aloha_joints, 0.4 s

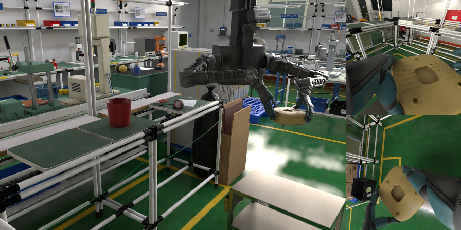R joints 77 46 -78 116 66 -56 151, 541 -7 1034, 18 93 -33, 52 -38 -77, 30, tips 55 104 74, 27 143 97, 5 154 101, -17 145 97. L joints 63 48 -69 109 52 -50 77, 579 75 959, 2 -57 -82, -100 -3 0, 96, tips 2 26 114, 20 -123 113, 4 -119 117, -12 -115 116. Torso joints 313. Base. Camera 1924 -991 1442, -92 25 -30, 26 97 1
[1.093, 0.846, -1.208, 1.909, 0.911, -0.880, 1.341, 1.00, 0.002, 0.026, 0.114, 0.020, -0.123, 0.113, 0.004, -0.119, 0.117, -0.012, -0.115, 0.116, 1.337, 0.806, -1.354, 2.021, 1.160, -0.976, 2.637, 0.31, 0.055, 0.104, 0.074, 0.027, 0.143, 0.097, 0.005, 0.154, 0.101, -0.017, 0.145, 0.097, 0.313, 0.000, 0.000, 0.000]

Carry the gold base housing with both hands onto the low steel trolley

[0.906, 0.875, -1.265, 1.931, 0.620, -0.761, 1.511, 1.00, 0.015, 0.025, 0.115, 0.021, -0.118, 0.116, 0.004, -0.119, 0.117, -0.012, -0.116, 0.117, 1.176, 0.785, -1.449, 2.023, 0.973, -0.803, 2.676, 0.15, 0.055, 0.104, 0.074, 0.026, 0.142, 0.098, 0.003, 0.140, 0.115, -0.018, 0.136, 0.107, 0.313, 0.000, 0.000, 0.000]
